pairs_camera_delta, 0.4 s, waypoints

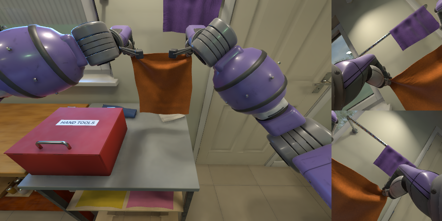R 84 -217 468, 0 12 99, 0 -99 12, 0, tips 15 41 125, 20 51 126, 4 49 126, -13 46 121. L -128 -217 469, 0 12 99, 0 99 -12, 0, tips 14 -41 125, 23 -49 125, 4 -49 126, -12 -47 122. Base. Head 0 36. Camera 1353, 0 -81 -59

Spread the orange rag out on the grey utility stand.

R: position x=+11 y=+18 z=+29 rotation rx=-1.1 ry=+0.0 rz=+0.0 thumb thumb_x=+2 thumb_y=+21 thumb_z=-8 index index_x=+0 index_y=-14 index_z=-6 middle middle_x=+1 middle_y=-7 middle_z=-3 | L: position x=+10 y=+17 z=+29 rotation rx=-1.2 ry=+0.0 rz=+0.0 grip=+1 thumb thumb_x=+2 thumb_y=-20 thumb_z=-8 index index_x=-3 index_y=+13 index_z=-6 middle middle_x=+1 middle_y=+6 middle_z=-3 | base forward=+0 left=+0 turn_left=+0.0
